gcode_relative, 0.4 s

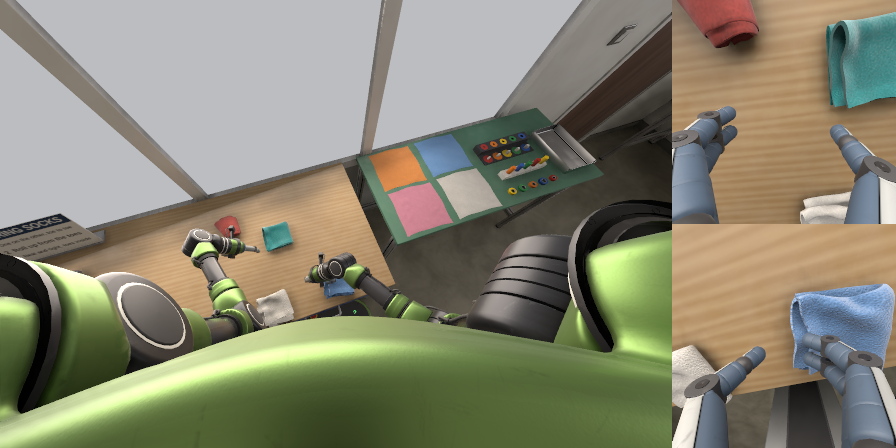R 263 45 869, 0 7 -100, 3 -100 -7, 40, tips 0 -29 145, 12 28 146, -12 29 146. L 409 368 894, 16 4 -99, -2 -100 -4, 104, tips 0 61 146, 12 -60 147, -12 -60 147. Base. Head -5 66. Camera 91 -4 1821, 41 -4 -91, -9 -100 0

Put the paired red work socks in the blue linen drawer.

T1 G91 G1 X0.4 Y0.3 Z-0.2 A0.0 B0.0 C0.0 S40.3
T2 G91 G1 X54.0 Y51.6 Z0.5 A-2.6 B-0.4 C14.0 S104.5
